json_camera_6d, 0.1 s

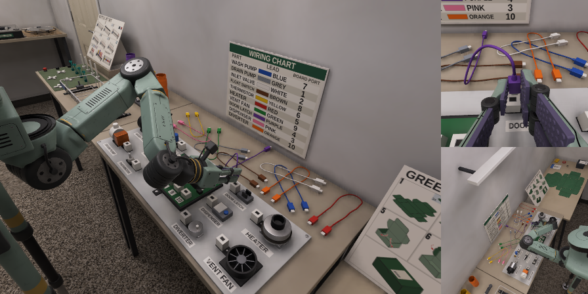R 33 77 761, 67 11 73, 62 45 -64, 15. Base. Camera 1450, 3 -82 -57
{"arm": {"position": [0.033, 0.077, 0.761], "rotation": [0.397, -0.887, -0.237, 0.625, 0.451, -0.638], "gripper": 0.015}, "base": [0.000, 0.000, 0.000]}

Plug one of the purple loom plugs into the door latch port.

{"arm": {"position": [0.033, 0.087, 0.772], "rotation": [0.407, -0.879, -0.247, 0.611, 0.463, -0.642], "gripper": 0.000}, "base": [0.000, 0.000, 0.000]}
